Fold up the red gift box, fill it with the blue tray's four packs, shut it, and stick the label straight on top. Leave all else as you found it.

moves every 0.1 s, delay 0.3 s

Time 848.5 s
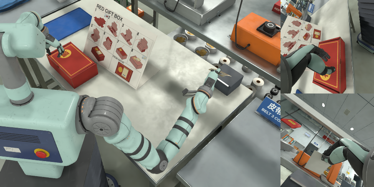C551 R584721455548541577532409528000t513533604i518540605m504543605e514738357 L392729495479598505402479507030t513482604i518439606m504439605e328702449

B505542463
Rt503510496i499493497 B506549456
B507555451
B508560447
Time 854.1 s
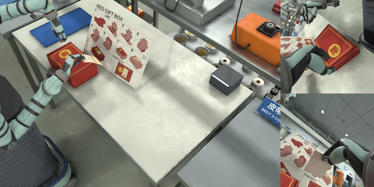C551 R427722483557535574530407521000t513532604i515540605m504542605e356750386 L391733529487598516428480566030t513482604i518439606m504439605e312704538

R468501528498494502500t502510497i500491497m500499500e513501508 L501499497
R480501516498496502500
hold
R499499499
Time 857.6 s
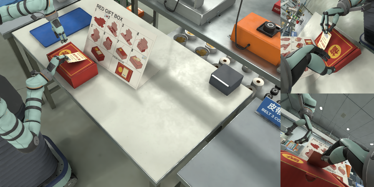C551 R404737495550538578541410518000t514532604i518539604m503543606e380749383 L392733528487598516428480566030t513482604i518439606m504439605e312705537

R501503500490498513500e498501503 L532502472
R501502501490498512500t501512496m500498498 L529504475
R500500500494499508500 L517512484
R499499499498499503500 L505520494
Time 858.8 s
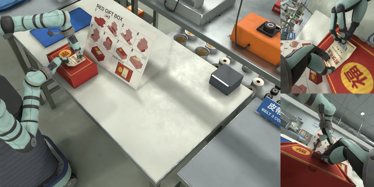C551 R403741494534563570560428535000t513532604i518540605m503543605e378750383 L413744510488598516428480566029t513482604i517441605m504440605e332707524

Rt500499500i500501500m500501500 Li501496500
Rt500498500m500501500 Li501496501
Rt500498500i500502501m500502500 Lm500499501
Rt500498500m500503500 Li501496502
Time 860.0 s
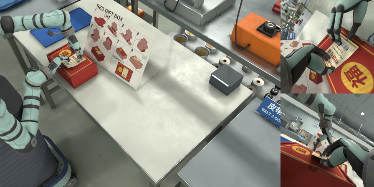C551 R403741494534563570560428535020t512521604i518553606m503553605e378750383 L413744510488598516427480566029t513482604i518441605m504440605e332707524

R494498495t502500501 Li500493501
R492498493
R491498492t502500501
R492499492t500503500 Lm501500500
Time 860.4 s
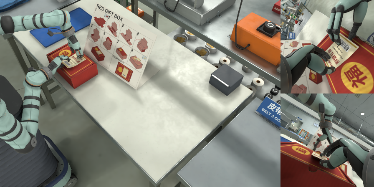C551 R403742494534563570560428535022t512519604i518554605m503553605e377750383 L413744510488598516428480566029t513482604i518441605m503439605e332707524

R494499493t499505500 L499503501i500493501
R496499496t499505500
hold
hold
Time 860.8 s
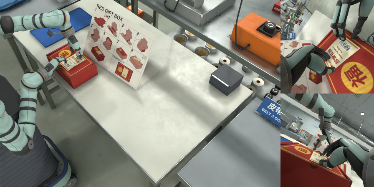C551 R399741491534563570560428535021t514520605i518554605m503553605e375750380 L413744510488598516428480566030t513482604i518440605m503439605e332707524

hold
hold
Li499492501
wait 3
R493494494 L499497500
R490488487500501500500 L497492499
R509484483500506500500e499499494 L494492495
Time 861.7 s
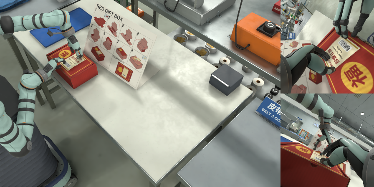C551 R398741490534563570560428535016t513525605i518554605m503553605e374750379 L413744510488598516428480566030t513482604i518440605m504439605e332707524

R531482482500511500500e515498499 L490495491i501504499
R542482481500513500500e516498501 L488498489i501506499e493508501
R543483481500514500500e509499502 L489500490i500506499
R542486477500515500500e504499500 L491501492i500503500
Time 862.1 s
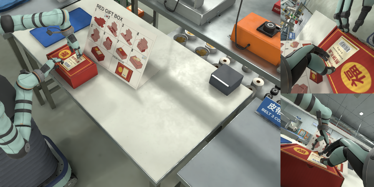C551 R397738486535563569561428534016t513525605i518554605m503553605e372750376 L413742510487598516428479566033t513482604i517433606m504439605e331707525

R541489474500515499500 L492502494
R540490472500514499500 L494503495
R540491470500514500500 L497503497
R540491470500515500500e504500499 L499504499
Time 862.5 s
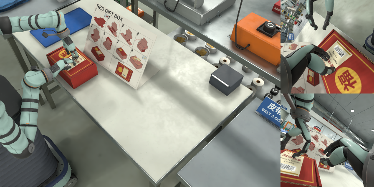C551 R417731476549563560567429520016t513525605i518554605m503553605e377749376 L408742505487598517428479566030t513482604i518439605m504439605e328709525

R537492472500514499500e507500501 L499504499
R523494483500509499500e504500502
R507497494e501500502 L497502500
L493497497
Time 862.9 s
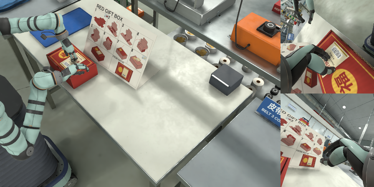C551 R436727463561563548570429506016t513525605i518554605m503553605e378749375 L406744504487598517428479566030t513482604i518440605m504439605e327711525

L489492492i501497500
L485493486i500498500
R499499500 L482499484i500499500
L487505488i500501500
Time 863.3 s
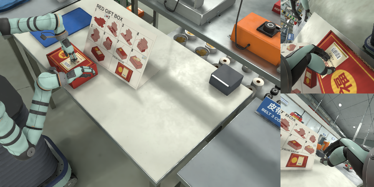C551 R442726459564563544570428501016t513525605i518554605m503553605e379749375 L406744503487598516427479566030t513482604i518440605m504439605e326711526

L495508495
L499505499
hold
hold
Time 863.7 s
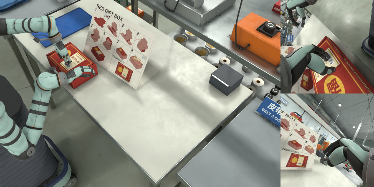C551 R442726459565563543569428500016t513525605i518554605m503553605e379749375 L400744498487598517428479566030t513482604i518439605m504439605e322713527

Rt500497500i500503500m501503500 L495488503500499500500t500503500i500495501m500496500
Rt500492500i500508500m501509500 L490475508500498500500t500507500i500490501m499491500
Rt500487500i500513500m500514500 L479475519498495498500i500492500m500493500
Rm500511500 L467483528497493497500i500496500m500497500e462500518
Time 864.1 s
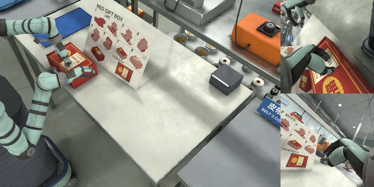C551 R442726459565563543569428500016t513525605i518554605m503553605e379749375 L400744497488598516427480566029t513482604i518441605m504440605e322714527

L461487533497492496500e454504516
L460489535496491496500i500501500
L461490535496491497500
Rt500499500 L462490534496491497500
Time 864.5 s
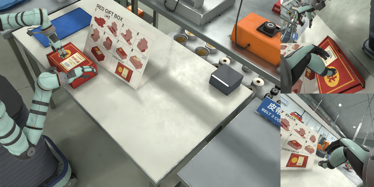C551 R442726459565563544569428501039t513514605i518565605m503566605e379749375 L391736505489599513423483561043t513488604i518432606m504432605e312711534

L462490534496491496500e451497504
L461490534497491496500e452497500
L461490534497491497500e454494498
L464490531497492497500e459493497
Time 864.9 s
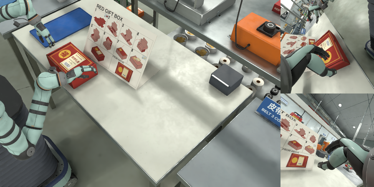C551 R442726459565563543569428501044t513511605i518567605m504568605e379749375 L374732520494600506414492551044t513489604i518432606m504432605e290710539

L478493519498495498500
L493497506
hold
hold
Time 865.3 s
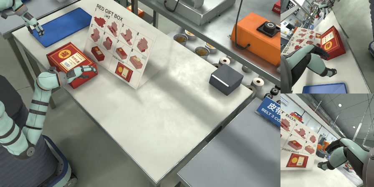C551 R442726459565563543569428501044t513511605i518567605m504568605e379749375 L358728535500600501408500539044t513489604i518433606m504432605e269708539

hold
hold
R499498498
R499498498
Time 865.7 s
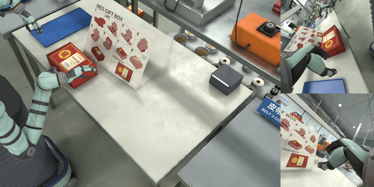C551 R442726459565563543569428501044t513511605i518567605m504568605e379749375 L356727537501600500407501538044t513489604i518433606m504432605e267707538

hold
hold
hold
hold
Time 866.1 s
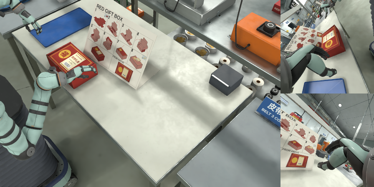C551 R441726459565563543569428501044t513511605i518567605m504568605e379749375 L356727537501600500407501538044t513489604i518433606m504432605e267707539

hold
hold
hold
hold
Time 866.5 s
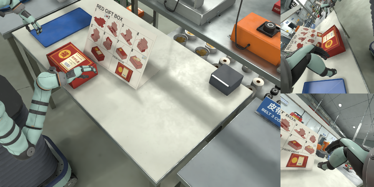C551 R441726459565563543569428501044t513511605i518567605m504568605e379749375 L356727537501600500407501538044t513489604i518433606m504432605e268707539

hold
hold
hold
hold
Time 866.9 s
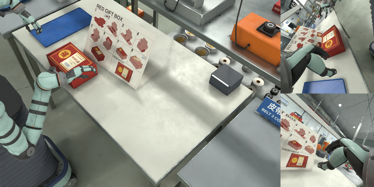C551 R441726459565563543569428501044t513511605i518567605m504568605e379749375 L356727537501600500407501538044t513489604i518433606m504432605e268707539

done
